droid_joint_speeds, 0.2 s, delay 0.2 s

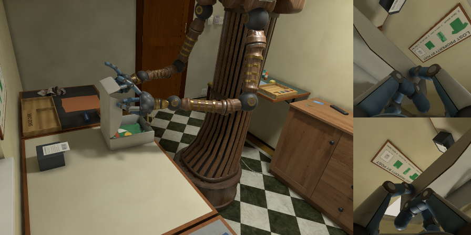R joints 69 18 -91 96 -13 -8 -59, 822 -102 1040, 94 34 -3, -34 94 -1, 0, tips 0 -7 175, -26 0 114, 0 11 179, -140 0 161. L joints 71 25 -94 95 -1 -5 -65, 828 142 1040, 93 -37 -4, 37 93 0, 0, tips 0 4 174, -26 0 113, 0 -12 180, -139 0 161. Torso joints 503. Base. Camera 1173 1208 1568, -49 -74 -47, -86 51 9

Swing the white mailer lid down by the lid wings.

[-0.64, -0.39, 0.81, 0.01, -0.39, -0.08, -0.02, 1.00, 0.000, 0.000, 0.000, 0.000, 0.000, 0.000, 0.000, 0.000, 0.000, 0.000, 0.000, 0.000, 0.02, -0.28, 0.11, 0.07, -0.17, -0.14, -0.11, 1.00, 0.000, 0.000, 0.000, 0.000, 0.000, 0.000, 0.000, 0.000, 0.000, 0.000, 0.000, 0.000, -0.001, 0.000, 0.000, 0.00]
